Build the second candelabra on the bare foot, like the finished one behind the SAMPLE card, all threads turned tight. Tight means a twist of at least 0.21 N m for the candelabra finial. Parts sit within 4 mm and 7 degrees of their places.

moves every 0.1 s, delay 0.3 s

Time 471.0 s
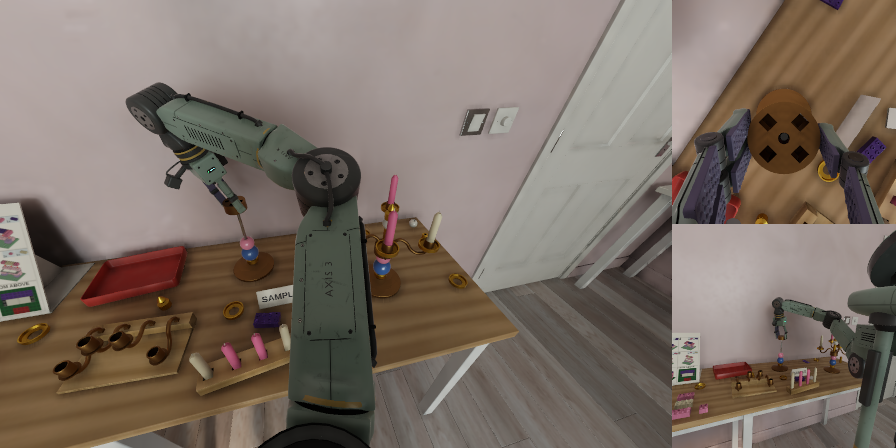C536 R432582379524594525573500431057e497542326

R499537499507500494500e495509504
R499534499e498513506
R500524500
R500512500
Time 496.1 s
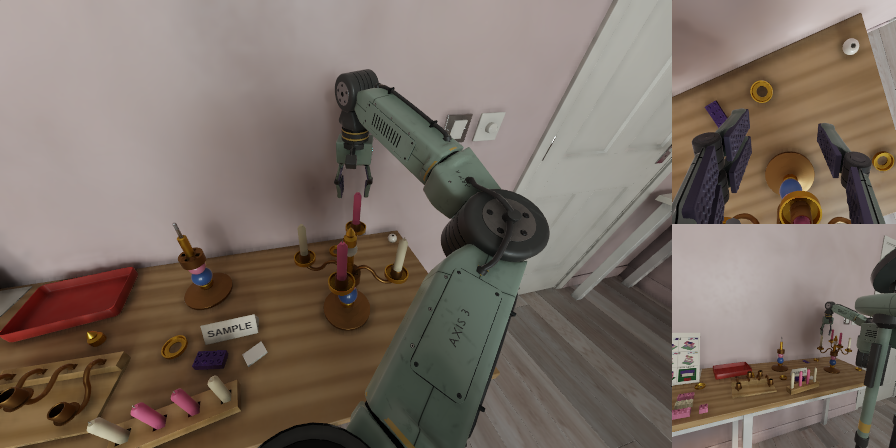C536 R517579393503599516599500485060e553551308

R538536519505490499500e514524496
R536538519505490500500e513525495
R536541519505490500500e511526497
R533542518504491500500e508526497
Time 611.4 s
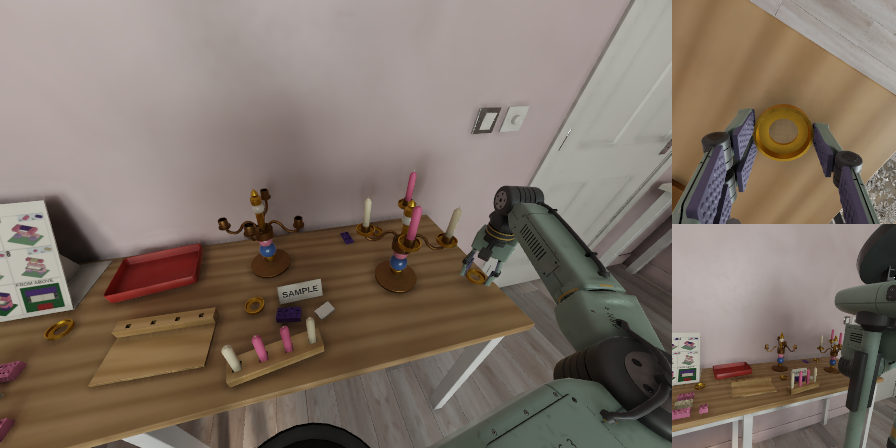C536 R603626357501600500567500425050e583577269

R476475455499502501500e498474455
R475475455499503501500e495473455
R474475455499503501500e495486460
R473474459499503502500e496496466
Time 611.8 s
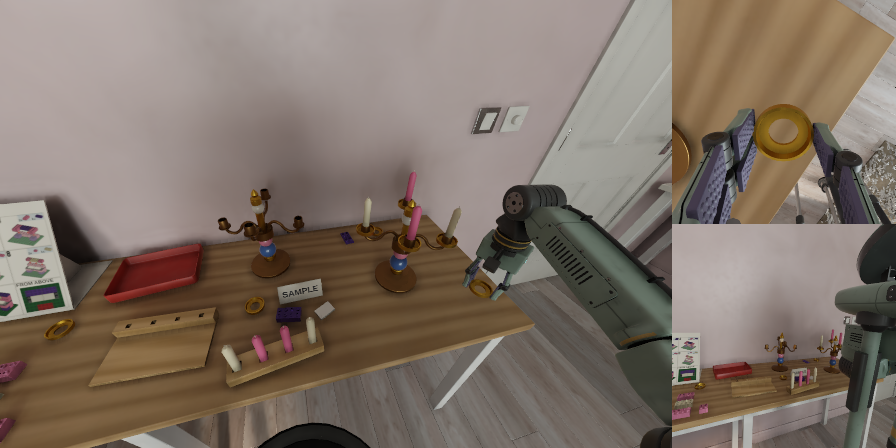C536 R592616338501600501564500423050e585572249

R468473465
R463470473499502501500
R457469486499503501500e492475493
R455470499499503501500e491466505
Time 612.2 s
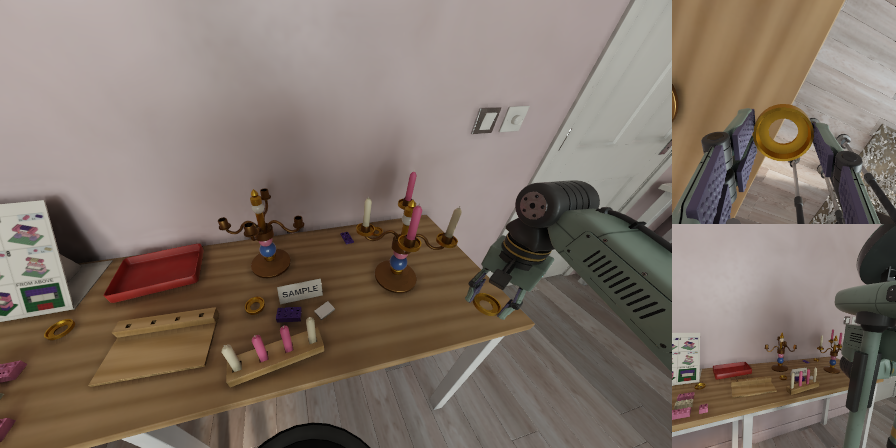C536 R582605320501600501561500420050e583565232

R455472511499502501500e493468518
R454473519500502501500
R455475523500503501500e497481537
R454475525e498488544
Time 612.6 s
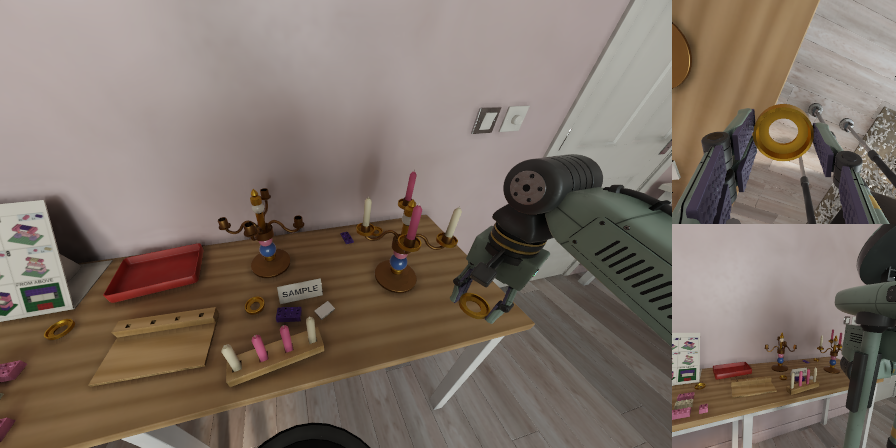C536 R564592313501600500558500418050e580555228

R455475526500502501500e499496551
R457477525500503500500e496498552
R456477525500503500500e492496552
R455482525500502500500e488497553
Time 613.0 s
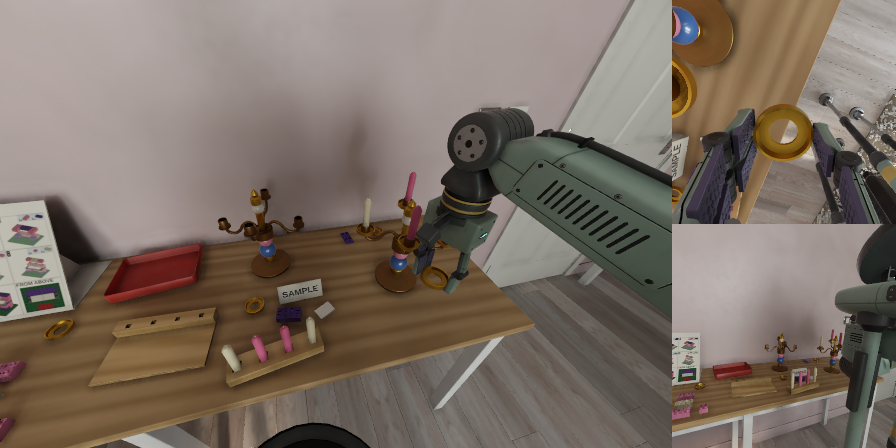C536 R543580324500600500555499416050e578546248

R455494525501502501500e487501549
R460511522501502501500e489505540
R472532516500503500500
R484547509500503500500
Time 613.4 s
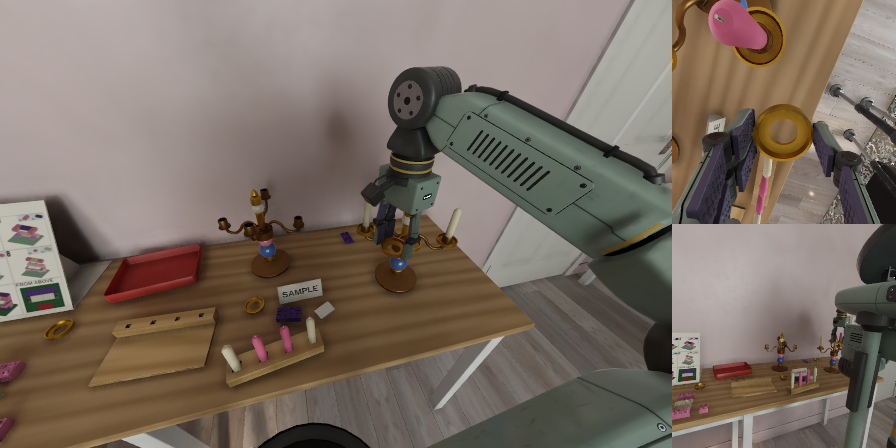C536 R527572333500600499552499414050e575545266

R494554504501502501500
R499550500501502501500
R501540499e508517496
R500525499500501500500
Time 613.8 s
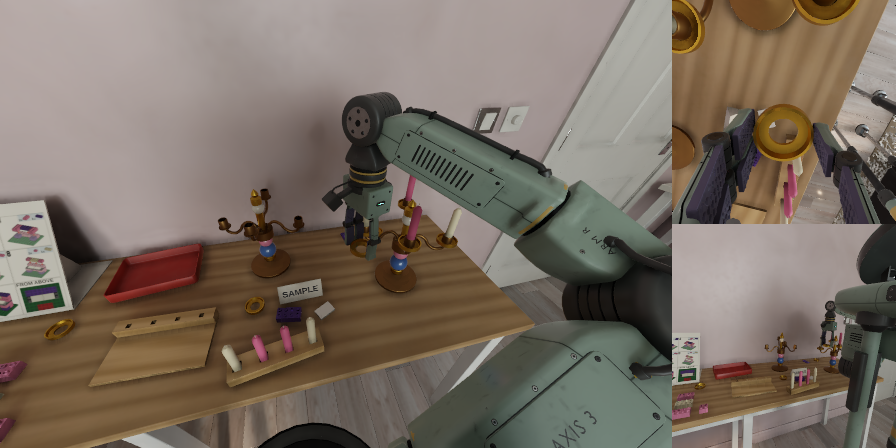C536 R513586341501600499548499412050e574552278

R500511499
hold
R501500500
hold
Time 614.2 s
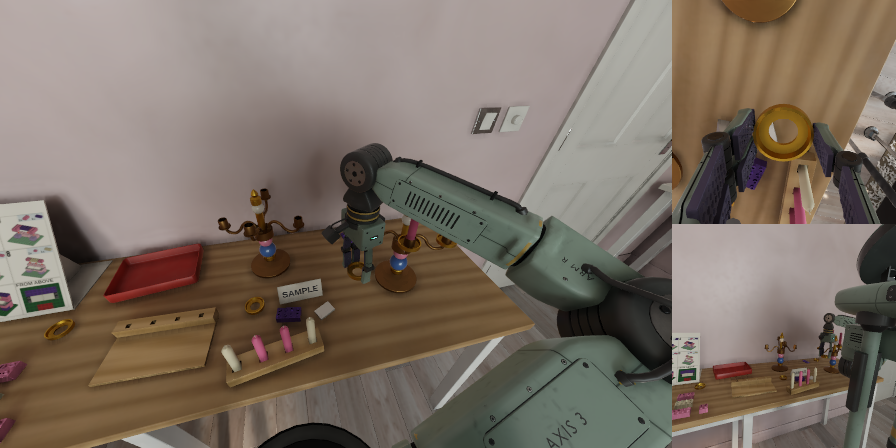C536 R513601341500600500546500411050e576557278

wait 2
B500503500
B500510500
B500519500
R499499500 B500527500
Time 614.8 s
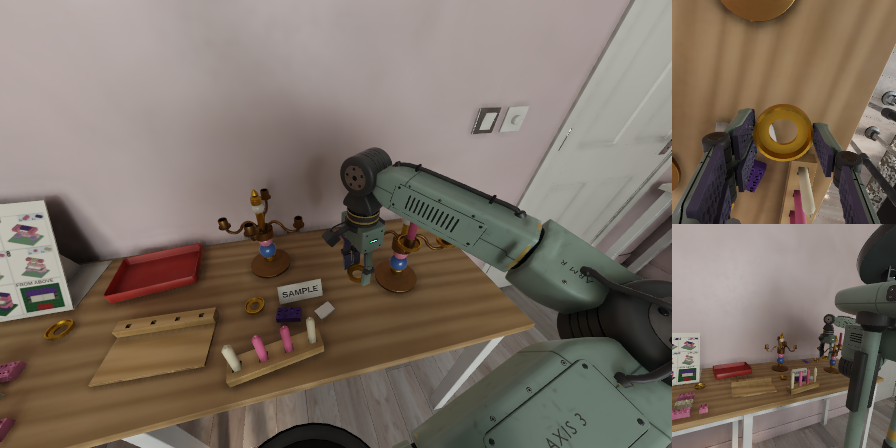C536 R513601340500600500546500411050e576557278

B500533500
B500536500
B500537500
B500535500
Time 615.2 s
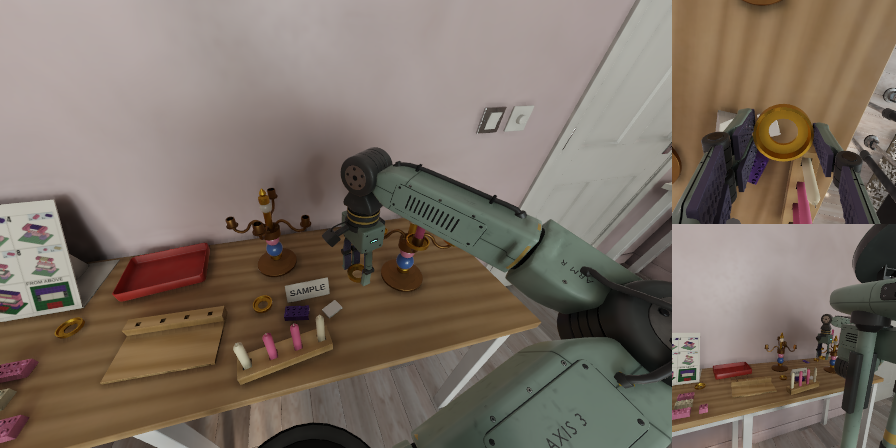C536 R513601340500600500546500411050e576557278

B500531500
B500525500
B500517500
B500508500
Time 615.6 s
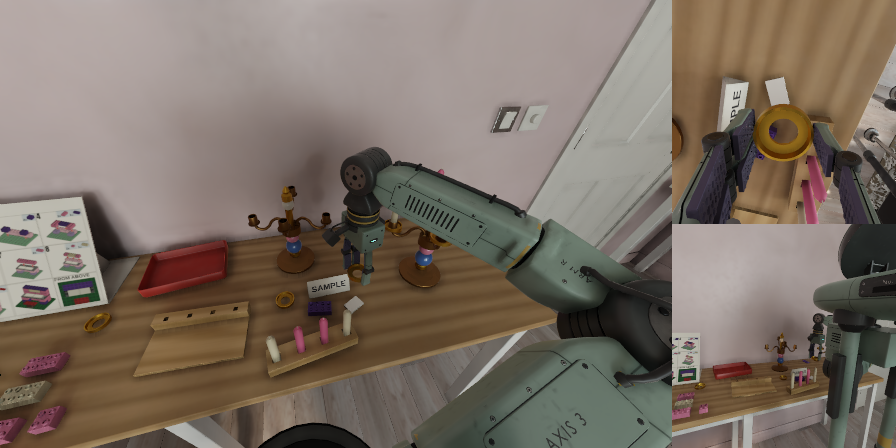C536 R513601341500600500546500411050e576557278

hold
hold
hold
hold
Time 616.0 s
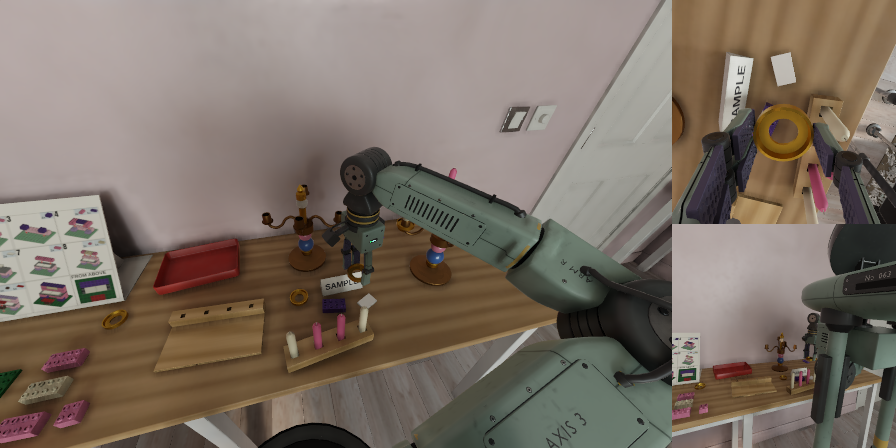C536 R514601341500600500546500411050e576557278

R496487517
R492475534
R489470542
R489471541e475483531
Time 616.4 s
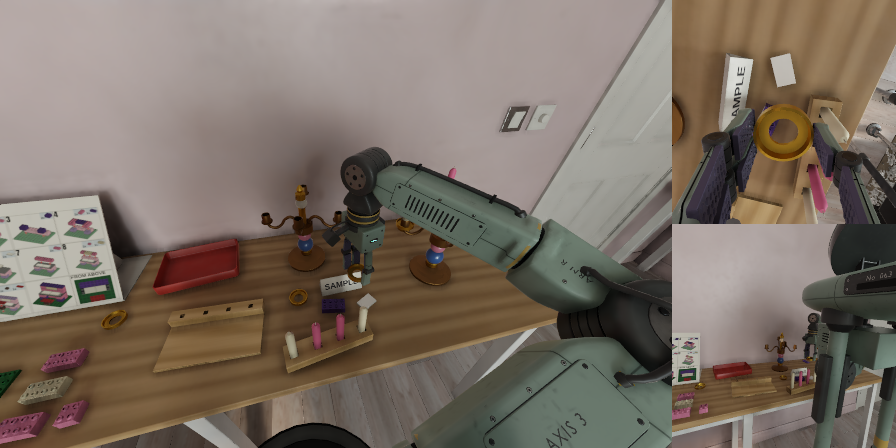C536 R513601340500600500546500411050e576557278

R489470542e472482530
R489473544e470486531
R489480546e468491532
R488489548e466495533
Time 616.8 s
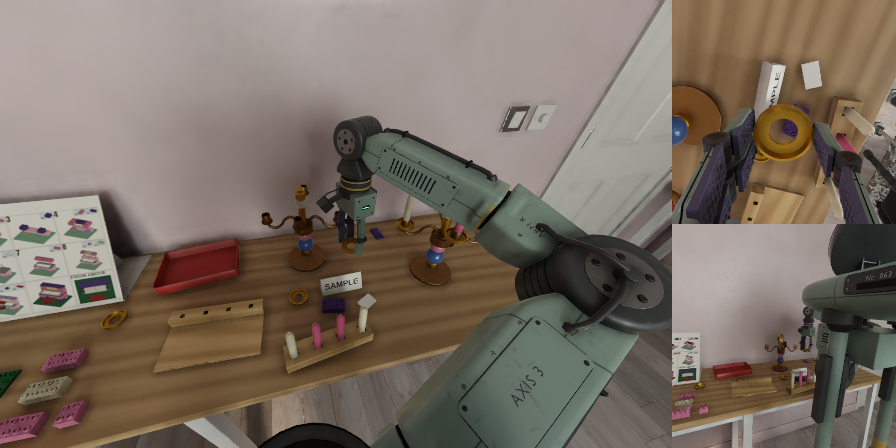C536 R510590356500600499546499411050e567551291

R489502546e469502531
R490512542e473507527
R492517532
R495516522
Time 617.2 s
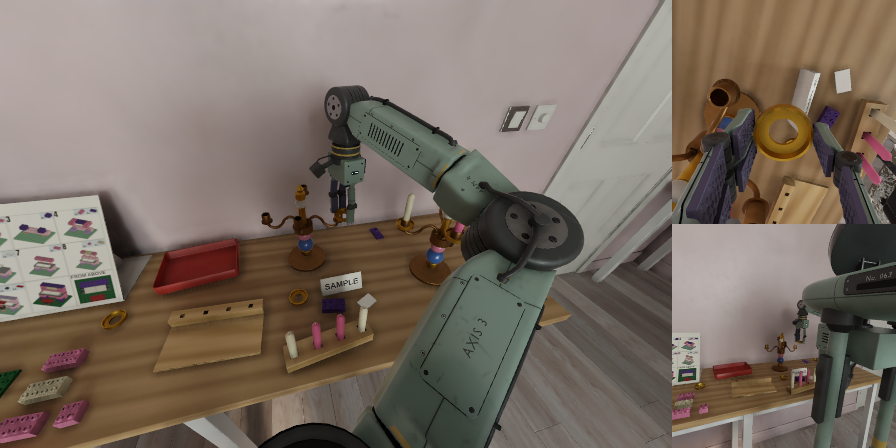C536 R505581376500600499546499411050e553547305

R498510510
hold
R500500500
hold
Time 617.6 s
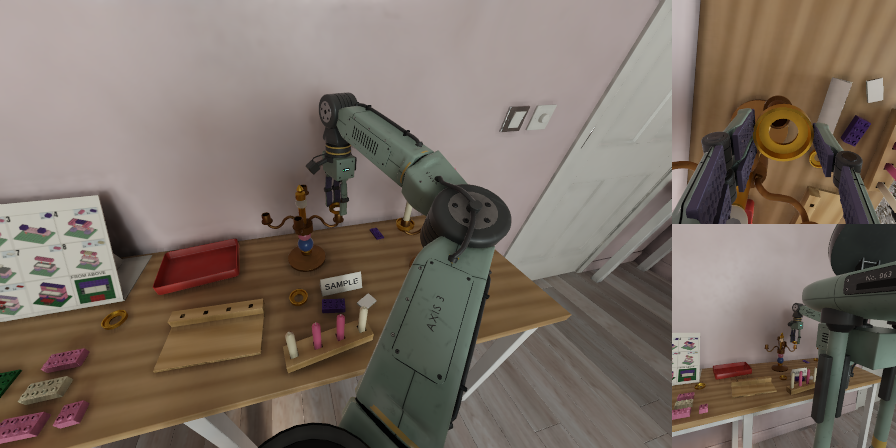C536 R502587390500600499546499411050e544551315

R500501500
R502503501500500502500
R504505501500500503500
R503508501
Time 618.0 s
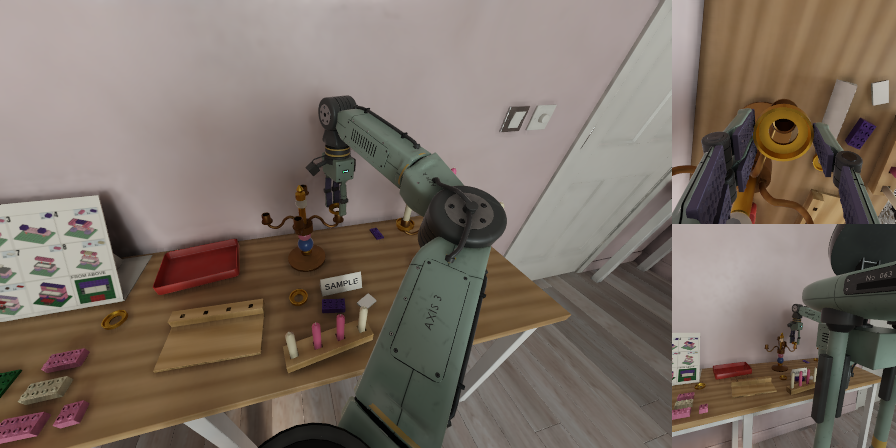C536 R502588390500600500546500411050e544551314

R500509500
R499512500
R499514500
R499512500
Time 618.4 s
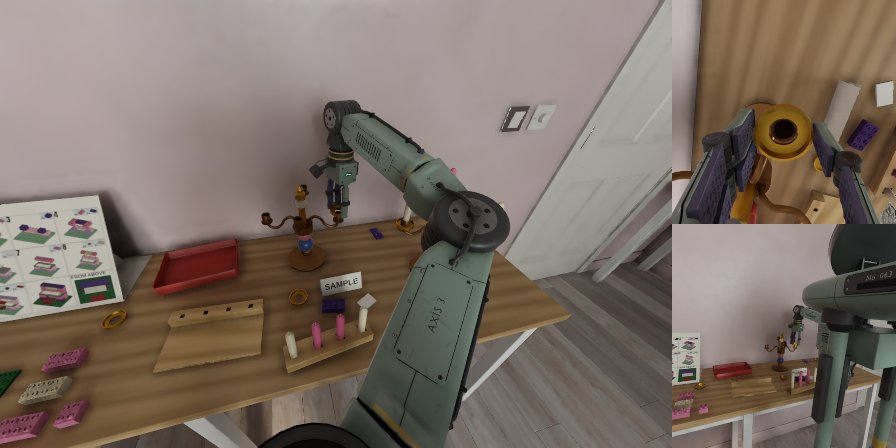C536 R503590391497600500546501411050e546553314

R499507500
R499503500
R500502500
hold
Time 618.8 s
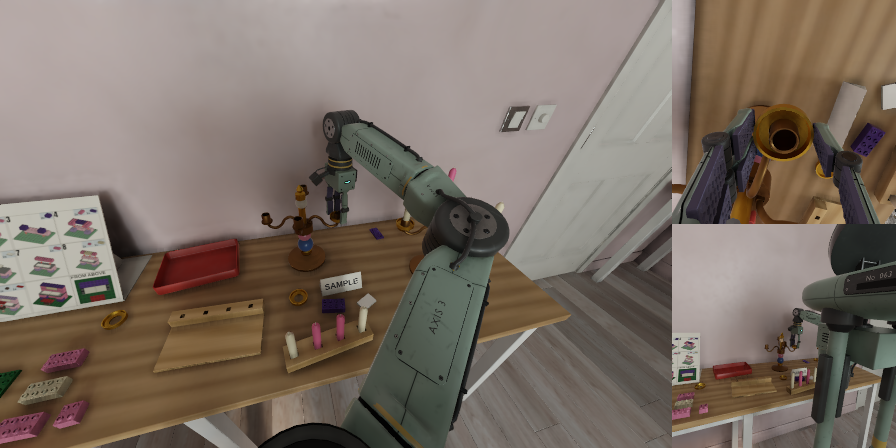C536 R502595391498600500546501411050e547556314

hold
R500500500499500500520
hold
hold
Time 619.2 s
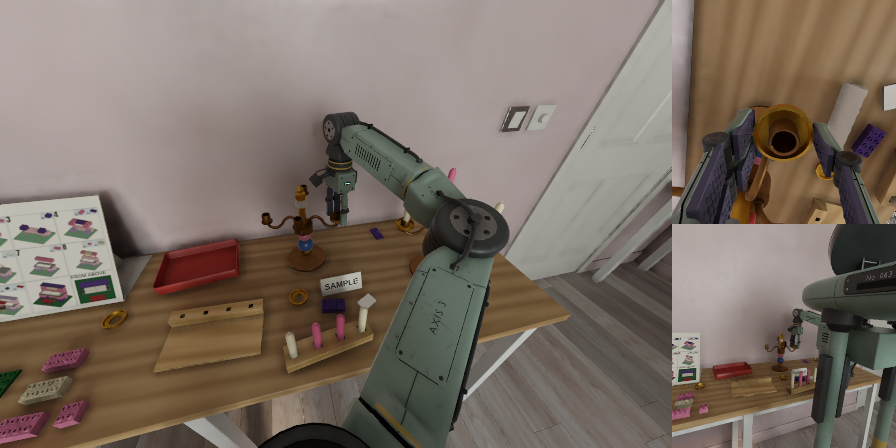C536 R502596391497600500546501411050e547556314

hold
hold
hold
hold
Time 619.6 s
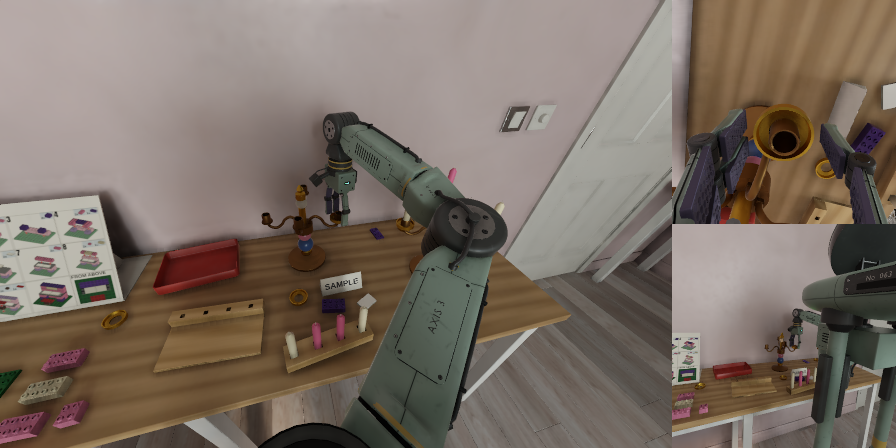C536 R502596391497600499546500411069e547556315

hold
R500481500e495488498
R500460500500499500508e488478499
R499446500501497500500e483474500
R499445500500495500500e480475500
R495445498500494500500e476475502
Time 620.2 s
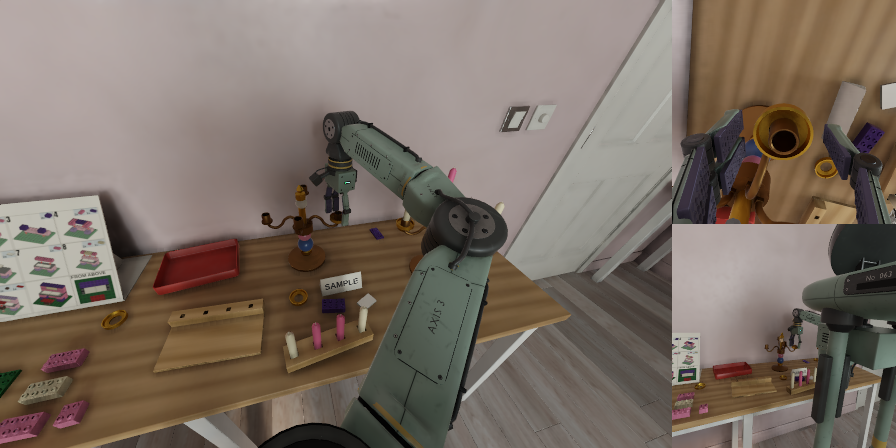C537 R502593391497600499546500411070e546554314

R488450495500493500500e475477502
R472466489500493499500e479483501
R458486483500494499500e486491502
R449504480500494499500e492499503
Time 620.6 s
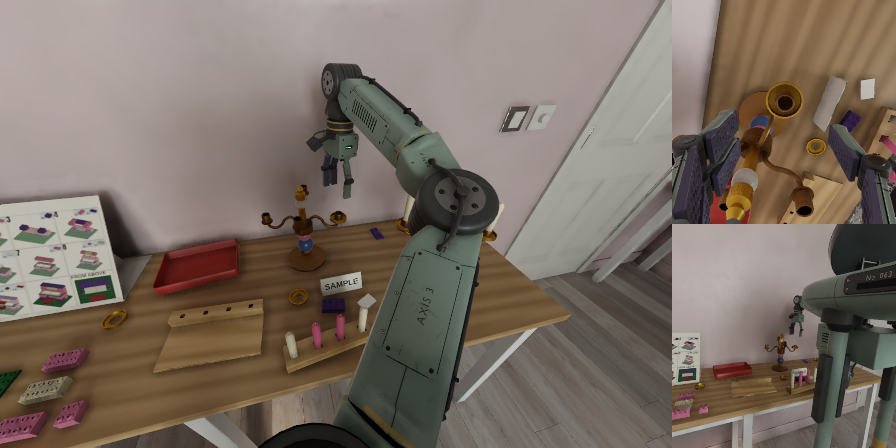C536 R501567390497600499553501415078e535541315

R450515481500494500500e495503504
R450520480500493500500
R451522480500493500500
R451522480500494500500
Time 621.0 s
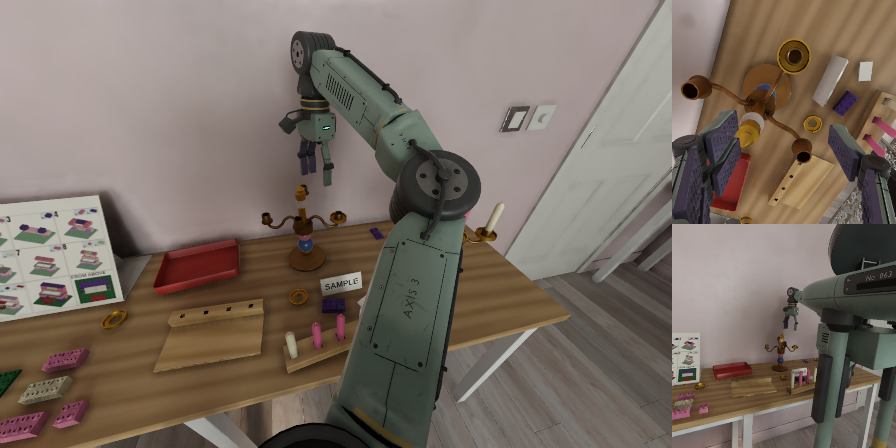C536 R486562384498600499559501420078e531539316

R451522481500494501500e485506510
R450522480499493501500e482504509
R452521481499494500500
R451521481500494500500
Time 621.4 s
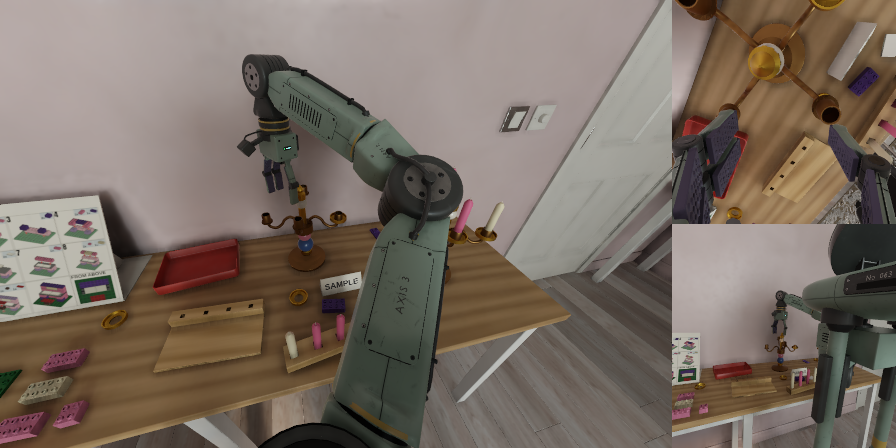C536 R465570376499600500567500426078e527542319

R451522481500493501500
R451521481500493501500e473507509
R451521480500494500500e469505508
R452521481501494500500e469506507
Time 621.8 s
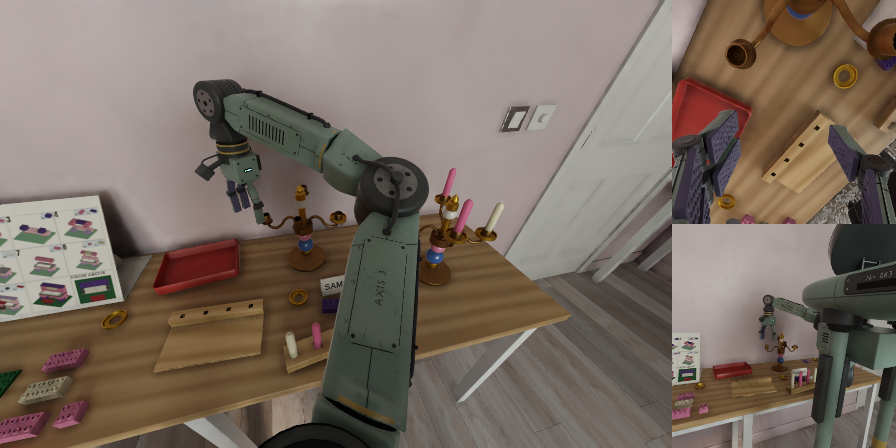C536 R443580368499600499574500432078e518544324

R452521481500494501500e466508507
R452521481500494501500
R450521480500493500500
R451522481501493500500
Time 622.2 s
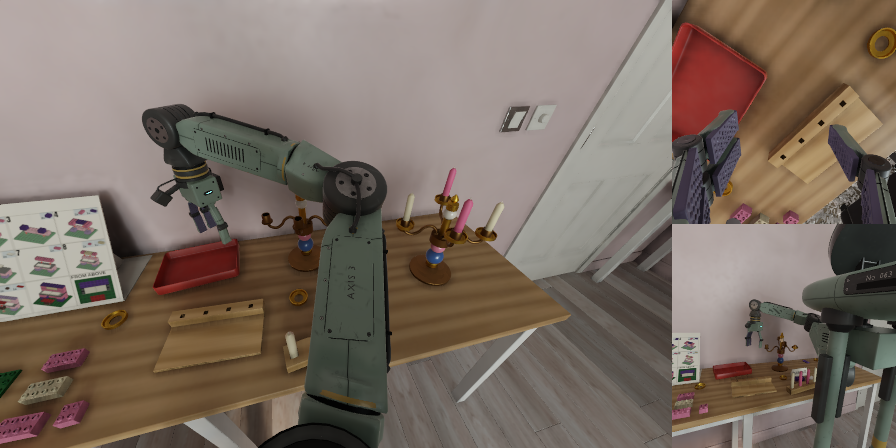C536 R422589360500600499580500440078e505547328

R451522480501494500500e459509499
R451522480500494501500e458510497
R452520481500494501500e459510494
R451521481500493501500
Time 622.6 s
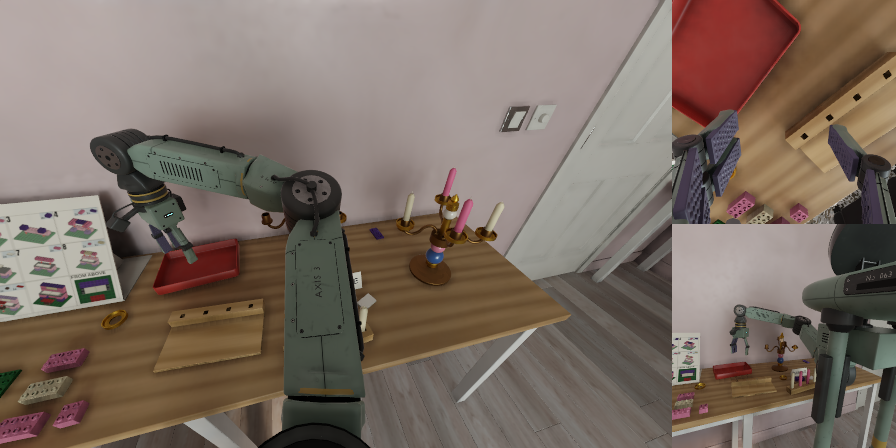C536 R401598351500600499585500448078e488552330

R452521481501493500500
R452523481501494500500
R453525482501494501500e456515483
R458529484501494501500e461516483
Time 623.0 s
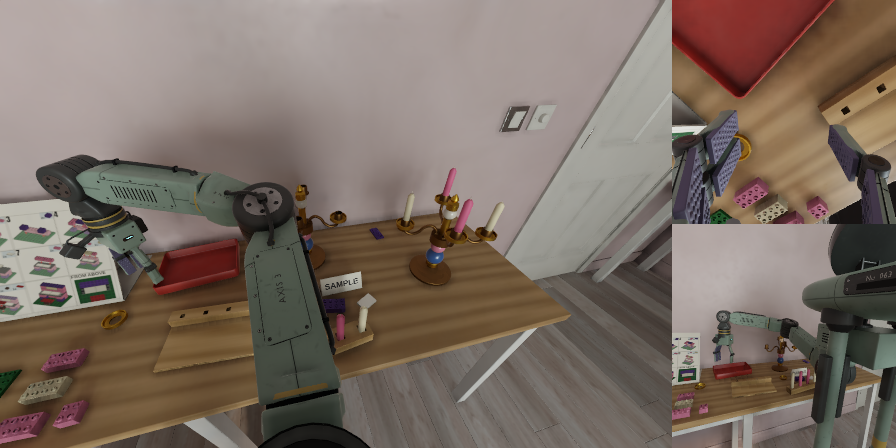C536 R380607343500600499590500456078e469557327

R464533486501494501500e467518484
R476532491500495501500
R489525497500497501500
R497513500
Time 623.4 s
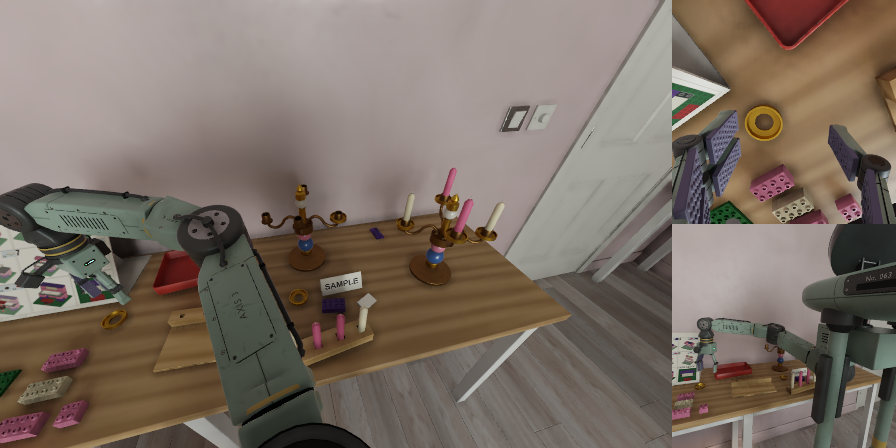C536 R361618335501600500594499465078e449564320

hold
hold
R500500501500499500500
hold
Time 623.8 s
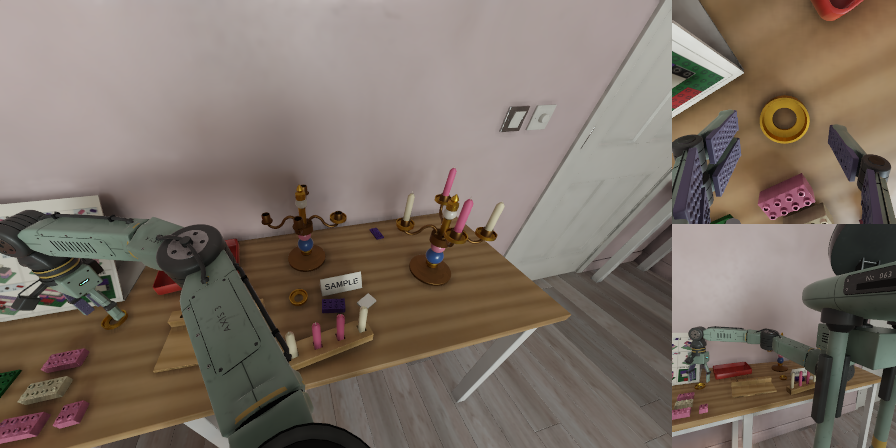C536 R354629333500600500595500470078e443570317

hold
R500511499500501500486
R501521498
R501521499
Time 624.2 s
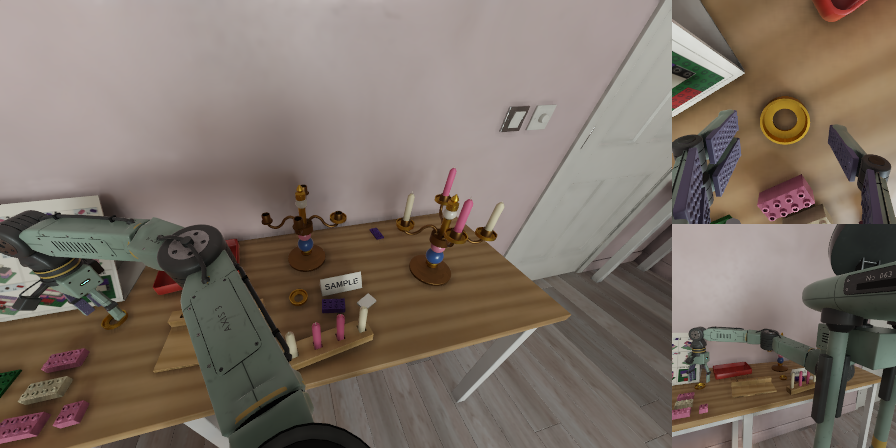C536 R354629333500600500596500470078e443570317

R500513500
R500506500
hold
hold
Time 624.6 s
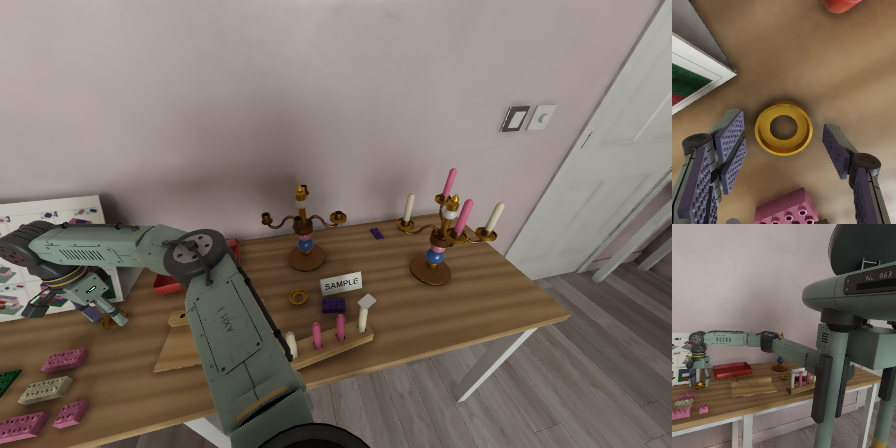C536 R354635332500600500595500470065e443573318

R500499500500500500477
hold
hold
hold
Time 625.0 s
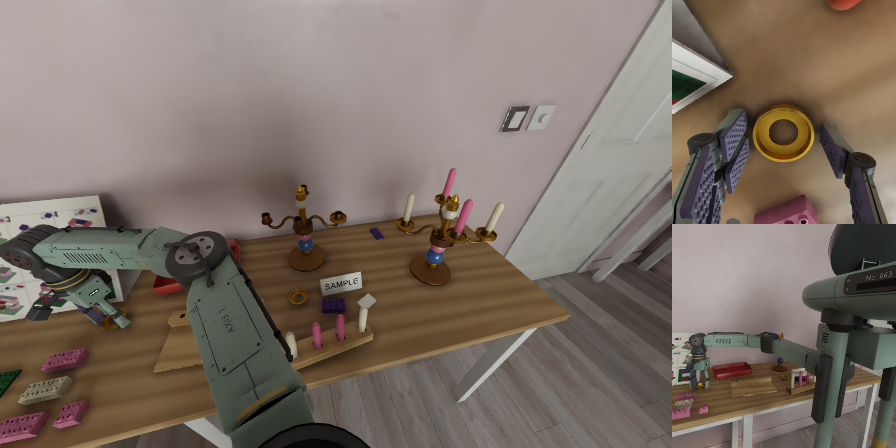C536 R354637332500600500595500470064e443574318

hold
hold
hold
hold
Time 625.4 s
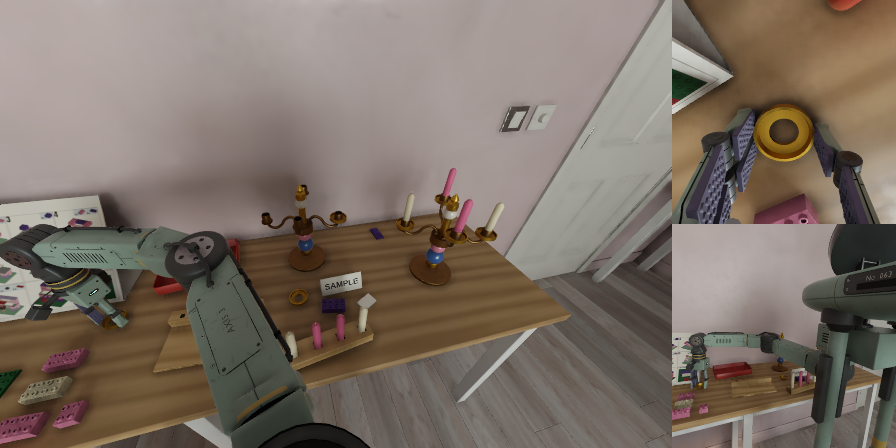C536 R354637332500600500595500470050e443574318

R504488503e503489501
R510476506e508483504
R521469513500502500500
R532469519500505500500
R538468524500507500500
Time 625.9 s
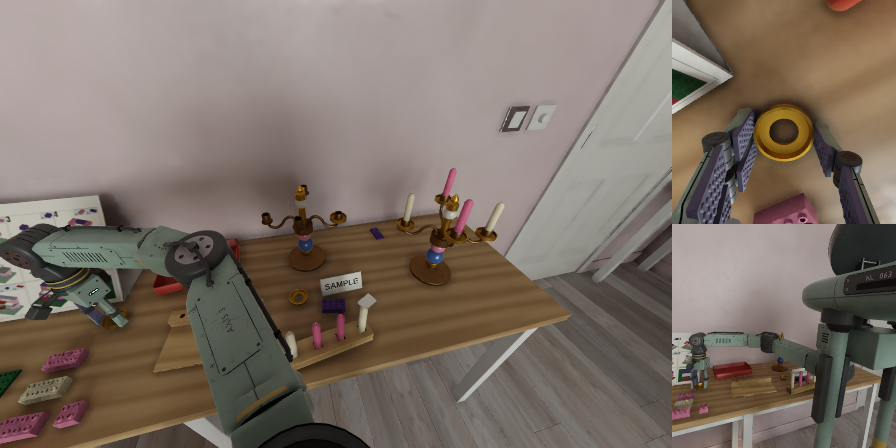C536 R355635333500600500595500470050e444572318

R539467524500507500500
R540467524499507499500e534481511
R540467524499507499500e533479508
R540467524500507499500e532481506
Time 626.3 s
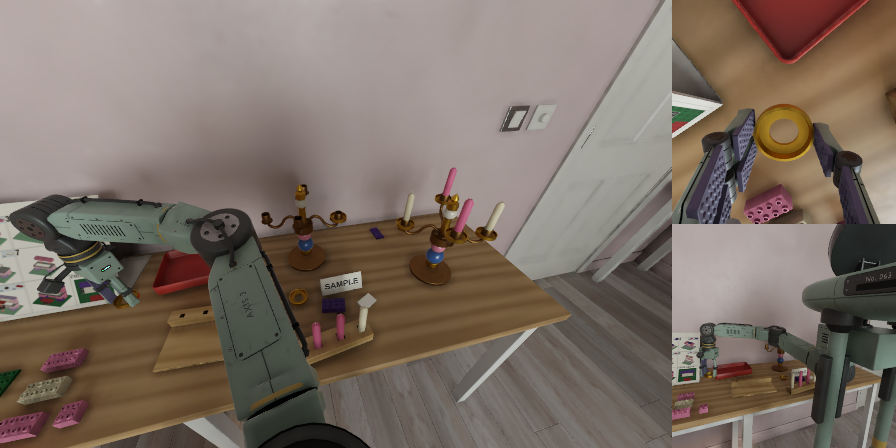C536 R366622340499600500593501464050e456565324

R538468523500506500500e531483504
R538468524500507499500e528485502
R538468523500507499500e527484500
R538469523500507499500e526485499
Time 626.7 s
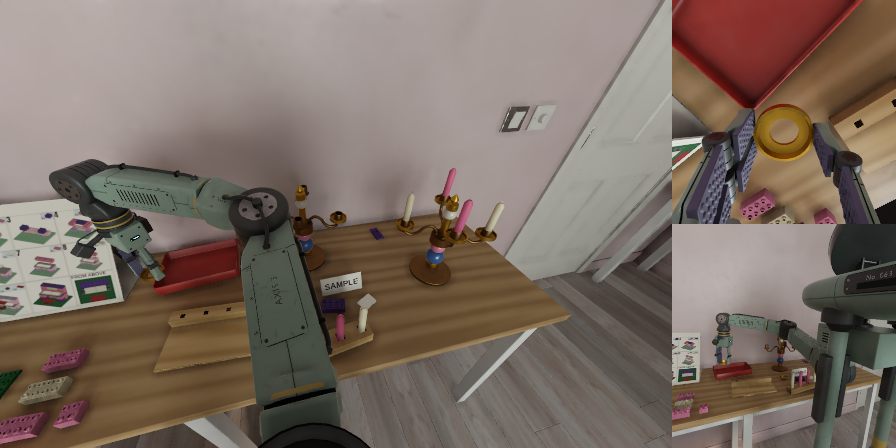C536 R383608350499600500589501455050e471557328

R539468524500506500500e525485498
R540468525500507500500e524486497
R541471525500507500500e522488497
R542477525500507500500e522490498
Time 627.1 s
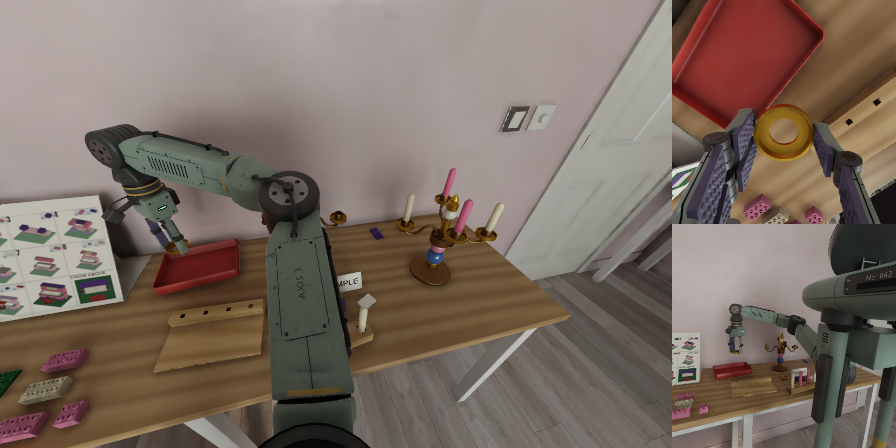C536 R400594360500600500584500446050e483550329

R544485527500507499500e523494498
R546494528500507499500e524498499
R547502529500507499500e525502500
R545511528500506500500e526506501
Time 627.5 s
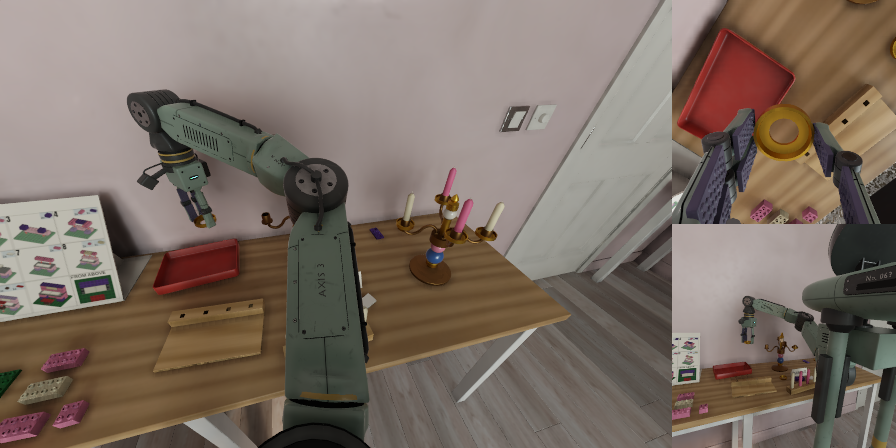C536 R418582371499600500578501437050e494545327

R541517525500506500500e525509501
R532516519500505500500e519508501
R522512513500504500500
R511506507
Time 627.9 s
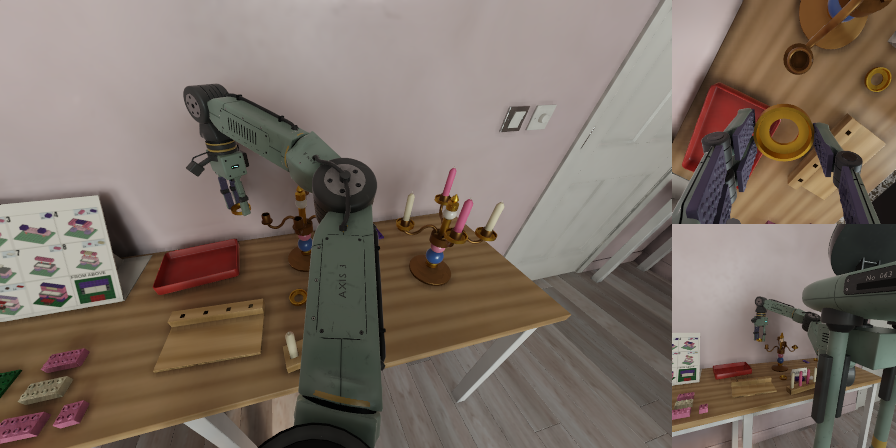C536 R437582382500600500572500430050e504546327

hold
hold
hold
R499503500500500498500
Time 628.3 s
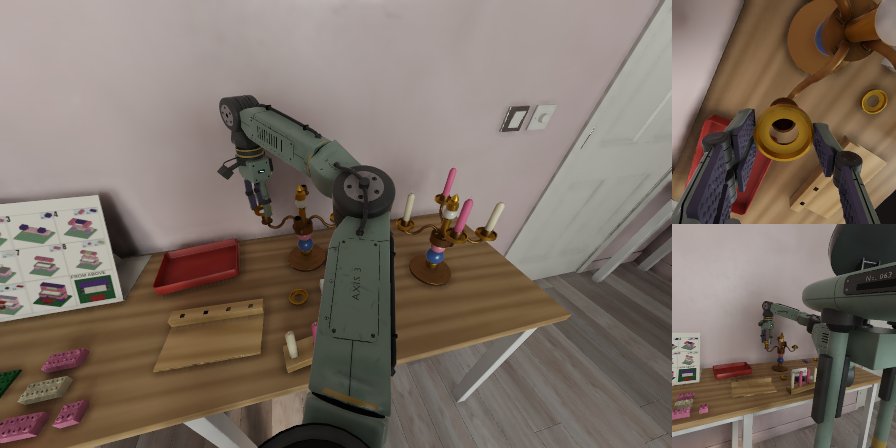C536 R448587388499600500567500426050e511549327

R499507501499500497500
R500509501
R501510500
R501512500
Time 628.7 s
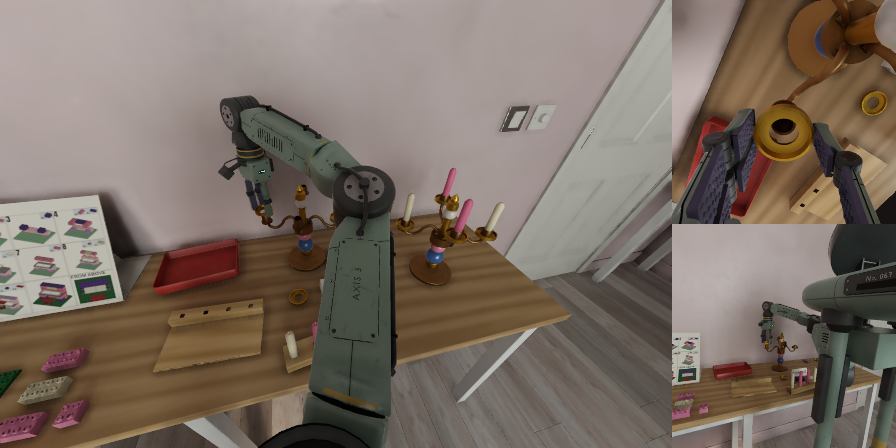C536 R447588389501600500567499426050e509549328

R501513500
R501511500
R501507500
hold
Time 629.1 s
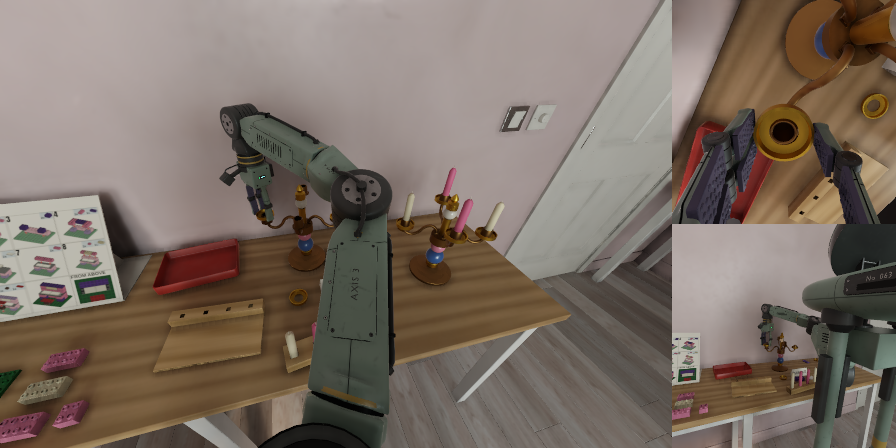C536 R448592389502600499567498426050e510551328

R500501500
hold
hold
R499500500500500500520
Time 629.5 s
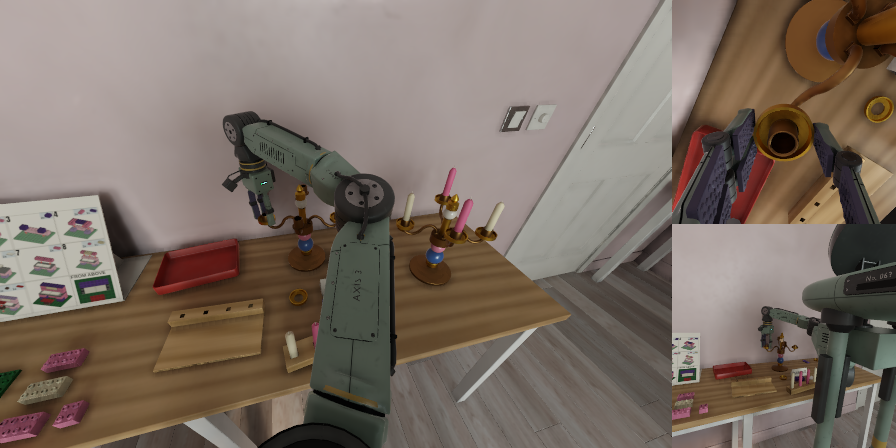C536 R448596389502600499567498426050e511552329

hold
R500500500
hold
hold
hold
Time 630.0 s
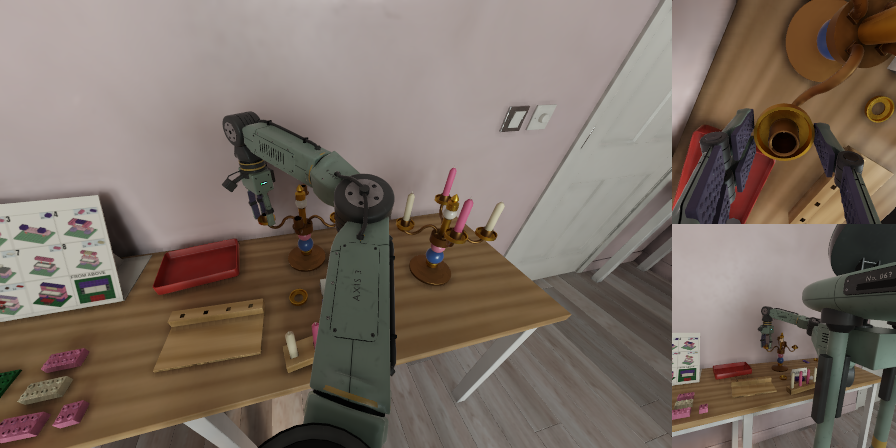C536 R448596389502600499567498426058e511553329

hold
hold
R500481500e495487496
R499463498501499499508e490480494
R497459489502497498500e493480493
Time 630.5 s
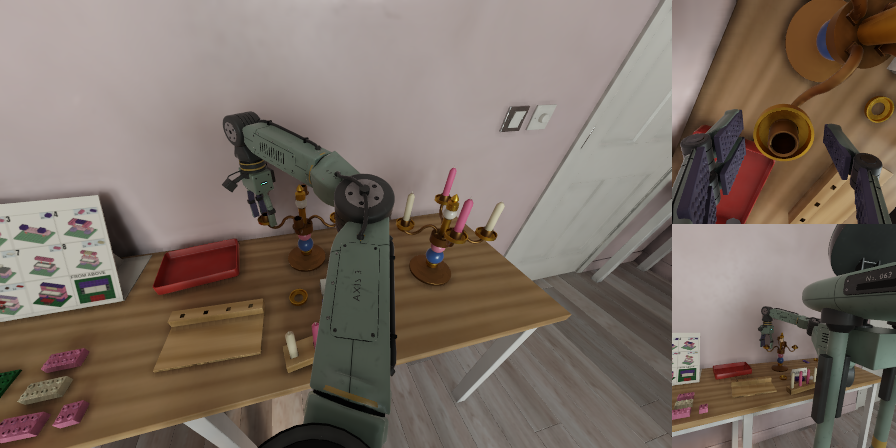C536 R448596389502600499567498426070e511553329

R494471479503496498500e503483492
R492495469503496498500e514490493
R490517460503495497500e521497494
R491532458503495497500e522503496
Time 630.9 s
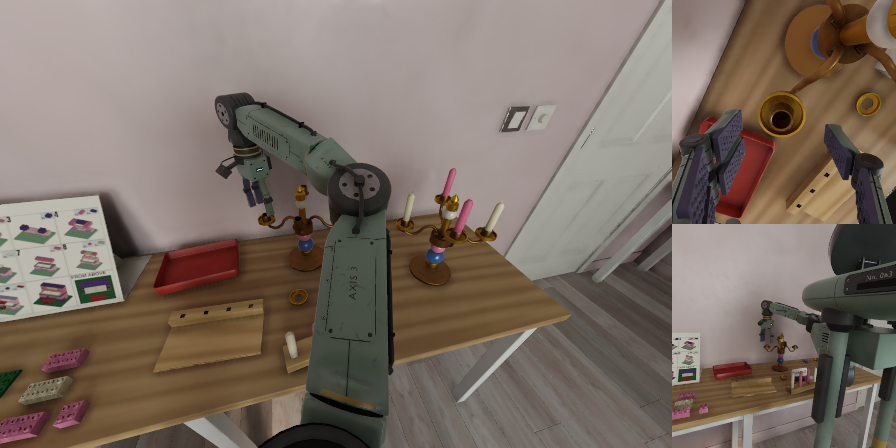C536 R447584387504600501569498427074e509546327

R493536459503495498500e520504497
R501538462502495498500
R509540464502495498500
R519540471502496498500
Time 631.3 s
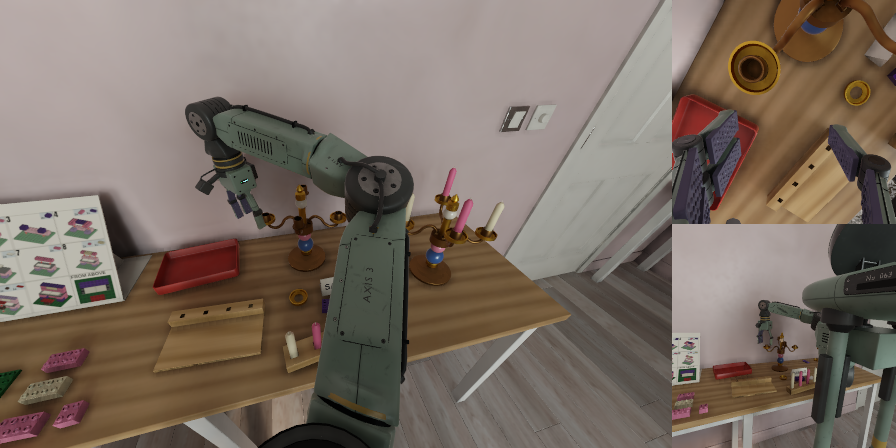C536 R443590369508599507574499433078e518544324

R528540476503496498500e534525497
R536538482503495498500e538528494
R539535487503495498500
R541533490503496498500
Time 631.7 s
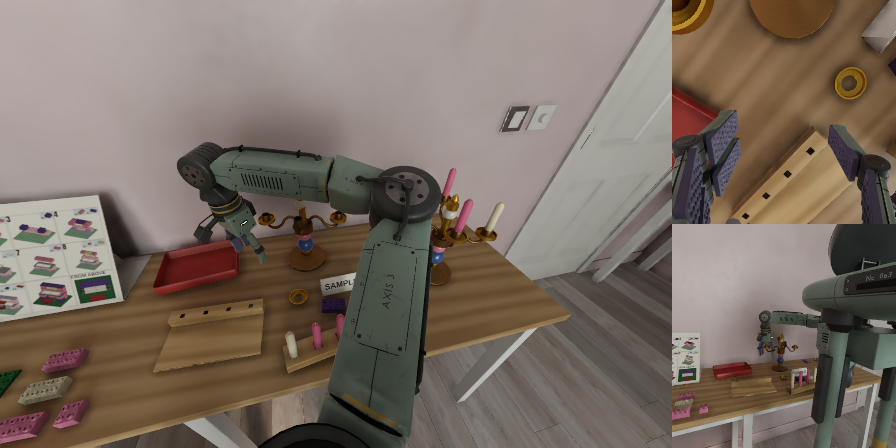C536 R447604357510599512578499438078e527547322

R539531491502496498500
R531524493502496498500
R523518495
R511509497
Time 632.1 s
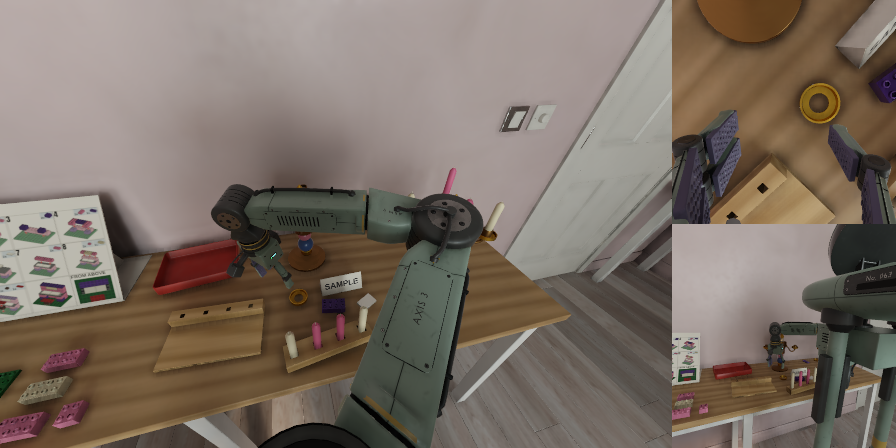C536 R463620350512598518582500443078e543557318

hold
R500500500
hold
hold
